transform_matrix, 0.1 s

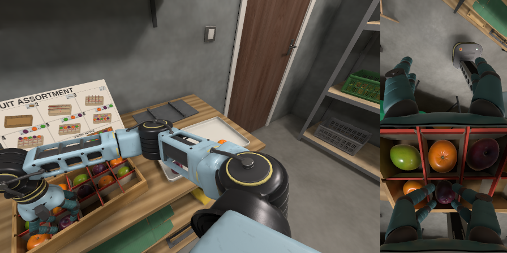R 512 -85 66, -1 0 -100, -37 -93 0, 30, tips 19 -23 131, 19 23 131, -19 23 131, -19 -23 131. L 321 385 296, 0 0 -100, 0 -100 0, 112, tips 19 66 131, 19 -66 131, -19 -66 131, -19 66 131. Base. Head -62 38. Camera 93 -75 557, 37 -70 -61, -89 -46 0
right matrix: 0.929 -0.370 -0.005 0.512 -0.370 -0.929 0.001 -0.085 -0.005 0.001 -1.000 0.066; gripper: 0.030; thumb: 0.019 -0.023 0.131; index: 0.019 0.023 0.131; middle: -0.019 0.023 0.131; ring: -0.019 -0.023 0.131
left matrix: 1.000 0.000 -0.002 0.321 0.000 -1.000 -0.003 0.385 -0.002 0.003 -1.000 0.296; gripper: 0.112; thumb: 0.019 0.066 0.131; index: 0.019 -0.066 0.131; middle: -0.019 -0.066 0.131; ring: -0.019 0.066 0.131
base: 0.000 0.000 0.000
head: -1.089 0.660

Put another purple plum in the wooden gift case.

right matrix: 0.929 -0.370 -0.005 0.509 -0.370 -0.929 0.001 -0.086 -0.005 0.001 -1.000 0.067; gripper: 0.022; thumb: 0.019 -0.020 0.131; index: 0.019 0.019 0.131; middle: -0.019 0.020 0.131; ring: -0.019 -0.019 0.131
left matrix: 1.000 0.000 -0.002 0.321 0.000 -1.000 -0.002 0.385 -0.002 0.002 -1.000 0.296
head: -1.086 0.660
